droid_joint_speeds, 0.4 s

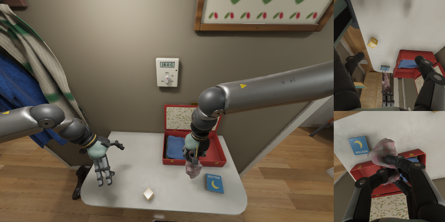R joints 119 28 -111 128 -69 16 109, 399 -99 243, 0 0 -100, 18 98 0, 0, tips 0 1 140, 23 1 144, 0 17 150, -23 0 144. L joints 119 78 -122 132 -63 16 -34, 384 252 205, 0 -41 -91, 100 0 0, 103, tips 0 63 145, 23 -101 130, 0 -58 147, -23 -101 131. Torso joints 777. Base. Camera 140 6 714, 77 4 -64, 5 -100 0

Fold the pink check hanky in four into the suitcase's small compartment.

[0.00, -0.01, 0.03, -0.02, -0.03, 0.03, 0.19, 1.00, 0.000, 0.000, 0.000, 0.000, 0.000, 0.000, 0.000, 0.000, 0.000, 0.000, 0.000, 0.000, -0.24, 0.07, -0.03, -0.04, 0.45, 0.09, -0.09, 0.28, 0.000, -0.014, -0.002, 0.000, 0.000, 0.000, 0.000, 0.013, 0.000, 0.000, 0.000, 0.000, 0.000, 0.000, 0.000, 0.000]
